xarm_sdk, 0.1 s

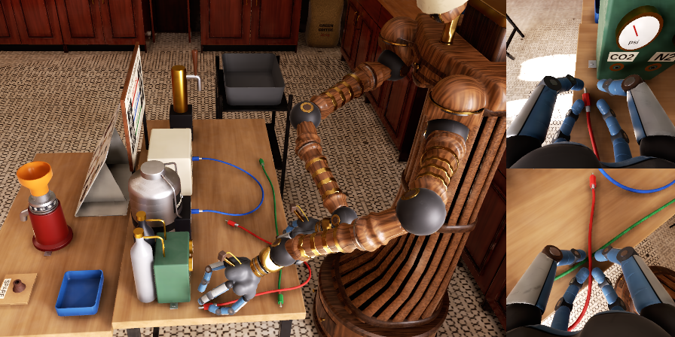R 543 269 29, 51 -40 -77, -86 -22 -45, 28, tips 0 -26 179, 25 0 178, -5 21 175, -22 4 175. L 811 476 41, 77 0 -64, 46 -71 54, 44, tips 0 31 179, 31 0 179, 0 -32 179, -31 0 179. Base. Camera 813 1415 1216, -10 -80 -59, -99 10 4
right.set_servo_cartesian([543.3, 268.5, 29.4, -149.3, -27.1, -90.6])
right.set_gripper_position(122)
right.move_thumb(0.0, -26.3, 178.8)
right.move_index(24.9, -0.1, 178.5)
right.move_middle(-4.8, 21.3, 174.7)
right.move_ring(-21.7, 4.4, 174.6)
left.set_servo_cartesian([811.0, 476.3, 40.6, 140.0, -33.0, 57.3])
left.set_gripper_position(189)
left.move_thumb(0.0, 31.3, 178.9)
left.move_index(31.4, 0.3, 179.2)
left.move_middle(0.3, -31.8, 178.6)
left.move_ring(-31.3, 0.2, 179.1)
base.move(0.0, 0.0, 0.0)

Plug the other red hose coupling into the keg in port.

right.set_servo_cartesian([543.7, 268.9, 30.7, -149.3, -27.1, -90.6])
right.set_gripper_position(183)
right.move_thumb(0.0, -31.3, 178.8)
right.move_index(31.4, -0.1, 178.5)
right.move_middle(-7.8, 31.3, 172.6)
right.move_ring(-32.7, 6.4, 173.6)
left.set_servo_cartesian([811.0, 465.7, 40.2, 140.0, -33.0, 57.4])
left.set_gripper_position(190)
left.move_thumb(0.0, 31.4, 179.1)
left.move_index(30.9, 0.3, 178.8)
left.move_middle(0.3, -31.9, 178.6)
left.move_ring(-31.1, 0.2, 178.8)
base.move(0.1, 0.0, 0.0)
